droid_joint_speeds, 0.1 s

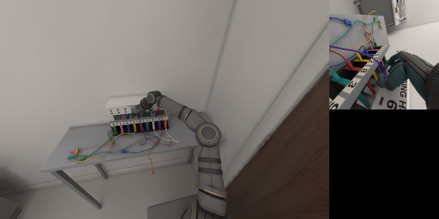R joints 30 60 85 69 -46 52 -64, 616 192 1027, 50 -1 -86, 2 100 0, 7, tips 15 25 90, 15 54 92, 6 37 62. Torso joints 495. Base. Camera 26 141 1483, 79 -17 -59, -21 -98 0

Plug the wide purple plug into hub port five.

[0.00, 0.00, 0.00, 0.00, 0.00, 0.00, 0.00, 0.95, -0.008, 0.029, 0.000, 0.000, -0.030, -0.005, 0.000, 0.000, 0.000, 0.000, 0.000, 0.000, 0.00]
